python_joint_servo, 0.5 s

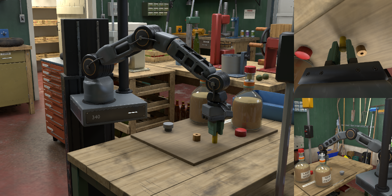R joints -32 57 65 0 58 32, 557 312 60, 0 0 -100, 0 -100 0, 18. Torso joints 492. Camera 1564 -403 497, -89 38 -25, 40 92 0
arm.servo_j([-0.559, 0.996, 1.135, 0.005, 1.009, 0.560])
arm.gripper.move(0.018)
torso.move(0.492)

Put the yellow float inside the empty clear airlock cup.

arm.servo_j([-0.585, 0.857, 1.197, 0.005, 1.085, 0.586])
arm.gripper.move(0.000)
